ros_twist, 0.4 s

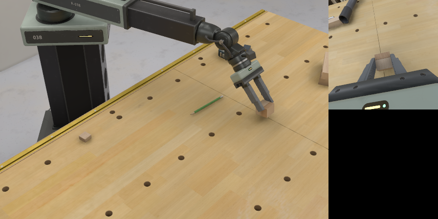R 585 784 58, 50 49 -71, 71 -71 0, 43. Camera 1838 432 1058, -78 1 -63, 2 100 -1

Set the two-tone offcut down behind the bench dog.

twist: {linear: {x: 0.000, y: -0.002, z: 0.002}, angular: {x: 0.02, y: -0.01, z: 0.00}}
gripper: {position: 0.033}
